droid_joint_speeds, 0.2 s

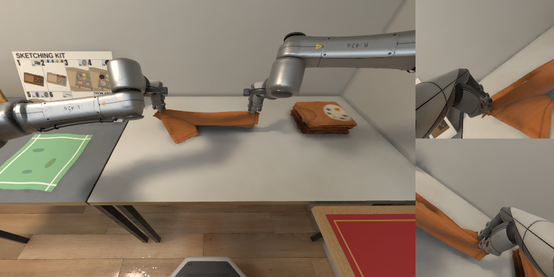R joints 95 65 -87 110 -122 63 -103, 650 -176 127, 14 0 -99, 99 -1 14, 0, tips 17 43 135, 26 55 136, 7 55 135, -11 51 131. L joints 66 62 -64 126 41 -79 79, 658 185 130, 15 0 -99, -99 2 -15, 0, tips 17 -40 135, 25 -52 135, 6 -54 136, -11 -52 132. Torso joints 580. Base. Head 0 46. Camera 136 0 500, 69 0 -72, 0 -100 0

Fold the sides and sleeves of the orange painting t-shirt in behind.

[0.04, 0.00, -0.11, 0.01, -0.03, -0.06, 0.06, 1.00, 0.000, 0.000, 0.000, 0.000, 0.000, 0.000, 0.000, 0.000, 0.000, 0.000, 0.000, 0.000, 0.00, -0.01, -0.05, 0.00, -0.04, 0.02, 0.04, 1.00, 0.000, 0.000, 0.000, 0.000, 0.000, 0.000, 0.000, 0.000, 0.000, 0.000, 0.000, 0.000, 0.064, 0.000, 0.000, 0.00, 0.00, 0.00]
